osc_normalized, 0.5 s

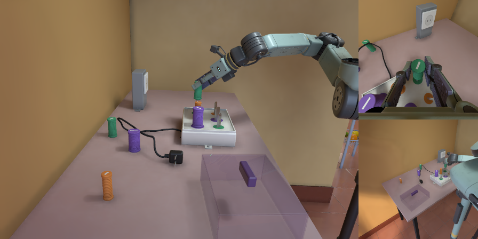R 717 -127 165, 76 -19 -62, -24 -97 1, 29. Base. Camera 475 840 395, 29 -89 -35, -95 -32 3

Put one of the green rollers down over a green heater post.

[0.004, 0.008, -0.099, 0.000, 0.000, 0.000, 0.60, 0.000, 0.000, 0.000]
